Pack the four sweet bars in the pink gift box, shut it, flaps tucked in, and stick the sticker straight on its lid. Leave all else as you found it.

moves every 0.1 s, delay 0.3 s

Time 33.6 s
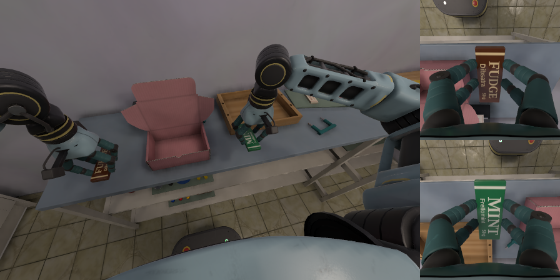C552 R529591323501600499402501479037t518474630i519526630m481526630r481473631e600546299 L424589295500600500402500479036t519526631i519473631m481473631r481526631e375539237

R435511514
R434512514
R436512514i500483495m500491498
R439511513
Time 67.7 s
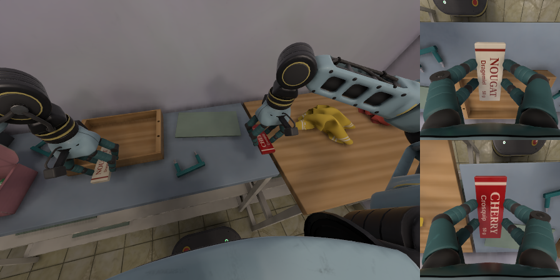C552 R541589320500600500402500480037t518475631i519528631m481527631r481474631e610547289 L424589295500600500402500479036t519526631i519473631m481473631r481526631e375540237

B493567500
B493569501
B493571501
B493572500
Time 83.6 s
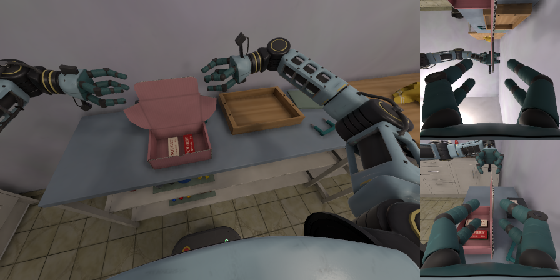C552 R498561358405525481480498598030t518477631i519523631m481523631r481477631e592560305 L433561344595524520479498598051t519534631i519466631m481466631r481534631e382558256

R474506494t500501500i500498500m500498500r500502500 L527506504t500488496i500519494m500519494r500481494
R477505494t500496502i500507503m500507503r500493503 L523505503t500496499i500506498m500506498r500494498
R485503495i500512505m500513505r500487505 L516503502t500488496i500518493m500518493r500482493
Lt500501501i500501501m500501501r500499501
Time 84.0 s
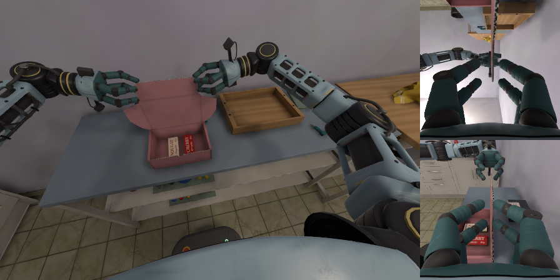C552 R489563356405525481479498598006t518487628i519510627m481510627r481491627e588563307 L442563346595524520480498598027t519522631i519478631m481478631r481522631e383559258

Ri500504501m500504501r500495501 Lt500504502i500493503m500493503r500506503
Rr500499500 Lr500511505
R501500499 Lm500491503
Lm500496501r500504501
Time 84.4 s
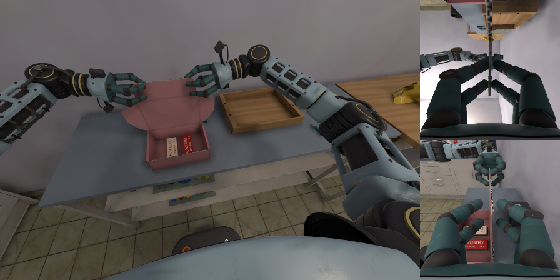C552 R484564355405525481480498598021t518481631i519519631m481520631r481481631e585564308 L447564347595524520480498598006t519513628i519491627m481491627r481510627e384560260

hold
hold
hold
hold
Rt500505500i500495500m500495500r500505500 Lt500496500i500504500m500504500r500495500
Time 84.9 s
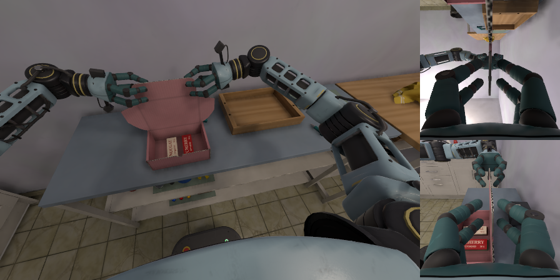C552 R484564355405525481480498598022t518481631i519519631m481519631r481481631e585564308 L447564347595524520479498598021t519519631i519481631m481481631r481519631e384560260

hold
Rt500505500m500495500 Lt500496500i500505500m500504500r500495500
Rt500505500i500495500m500495500r500505500 Lt500496500i500505500m500504500r500495500
Rt500505500i500495500m500495500r500505500 Lt500496500i500505500m500504500r500495500
Rt500505500i500495500m500495500r500505500 Lt500496500i500505500m500504500r500495500
Rt500505500i500495500m500495500r500505500 Lt500496500i500505500m500504500r500495500
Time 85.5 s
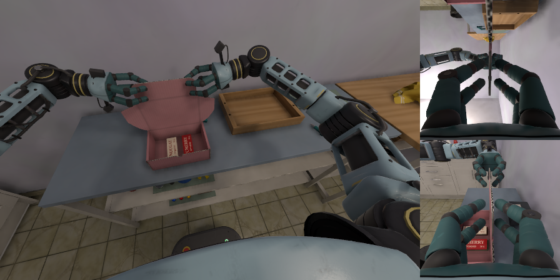C552 R484564355405525481480498598012t518486631i519515631m481515631r481485631e585564308 L447564347595524520479498598013t519515631i519485631m481484631r481515631e384560260

Rt500505500i500495500m500495500r500505500 Lt500496500i500505500m500504500r500495500
Rt500505500i500495500m500497500r500505500 Lt500496500i500505500m500504500r500495500
Rt500501500i500499500m500498500r500503500 Lt500495500i500499500m500505500r500496500
Rt500508496i500487494m500487494r500510495 Lt500497500i500501500m500501500r500499500
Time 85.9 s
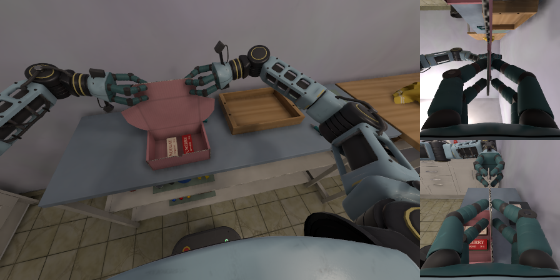C552 R484564355405525481480498598002t518492631i519510631m481510631r481491631e585564308 L447564347595524520479498598004t519510631i519490631m481489631r481509631e384560260

Rt500515491i500476486m500476486r500521487 Lt500493497i500513494m500511495r500488494
Rt500520487i500469479m500469479r500528481 Lt500487492i500525486m500523487r500477486
Ri500470480m500470480 Lt500481488i500532479m500530480r500470479
R501500495504500501500t500519489m500471481 L500500494504499501500t500482489r500471480
R500501490510499503500 L499501487511499502500t500483490
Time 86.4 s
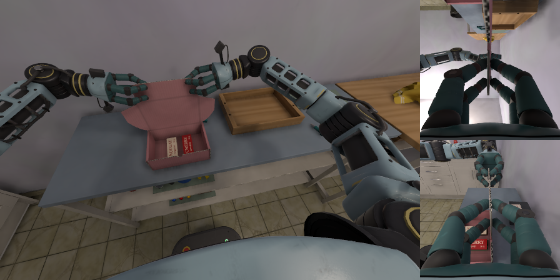C552 R484564355405525481480498598000t518494631i519508631m481508631r481494630e586564308 L447564347595524520479498598000t519507631i519491631m481491631r481507631e384560260

R501502483519498505500 L499502480520499504500m500528482r500472481
R502504478527499506500 L500504475527499506500
R504506476532499507500e523509484 L502506475532500507500
R505507476535500507500 L503508475535500508500
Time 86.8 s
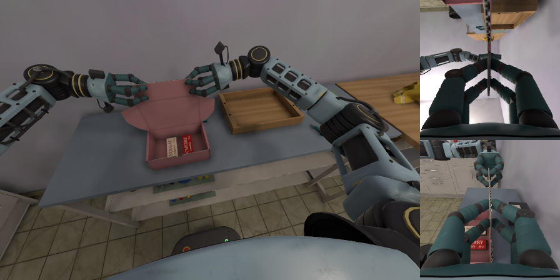C552 R484565353405524482480493598000t518495630i519507631m481508631r481495630e586565307 L447565345594524522479493597000t519505630i519493631m481493630r481505631e383560257

R505509477535500508500 L503509477536500508500i500529481
R504510479536500508500 L502511479536500508500
R504511481536499508500 L502512480536501508500
R504512482536499507500 L502513482536501508500
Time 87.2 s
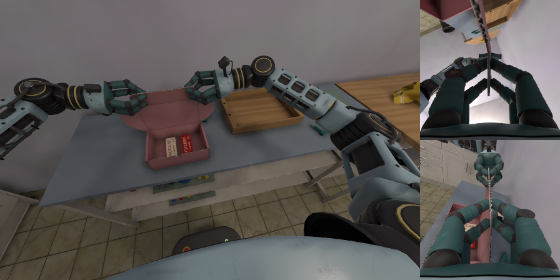C552 R484566347403522489481459589000t518495630i519507631m481508631r481495630e594568302 L448566338592522531480459589000t519505630i519493631m481493630r481505631e377562247

R503513484536500507500 L502514483536500509500e496505477
R503514485536500507500 L501515485536500508500
R503514486536500508500 L501516486536500508500
R503515488536500508500e502524481 L501517488536501508500
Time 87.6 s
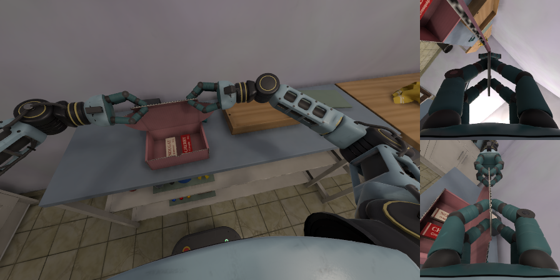C552 R486570340401515497486424564000t518495630i519507631m481508631r481495630e600574296 L449569332591516539485424564000t518505630i519493631m481493630r481506631e375565238

R502515490536500508500 L501517489536500509500
R502515491536500507500 L500517491536500508500
R502516493535500507500 L500518492536500508500
R502515494535500507500 L500517494536500508500
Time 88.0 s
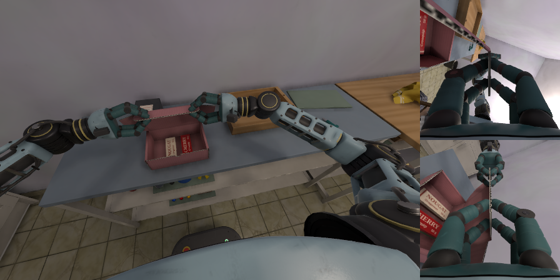C552 R487574336400506502495404526000t518495630i519507631m481507631r481495630e602582289 L450574327590506544494404526000t518506630i519493631m481493630r481506631e375568231

R501515496535500508500e484532483 L500517495535500508500
R501515498536500508500e482530484 L499517497535500508500
R501513499532500507500 L499515498532500507500
R501511499527501506500 L499513499527500506500
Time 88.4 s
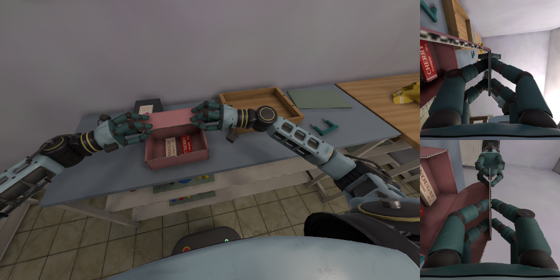C552 R487580333400496502503401484000t518495630i519507631m481507631r481495630e599592282 L451579325589496545504401484000t519506630i519493631m481493630r481506631e376575228

R501507499518501504500 L499509499519500504500
R501504499510500502500
L499503499504500501500
hold
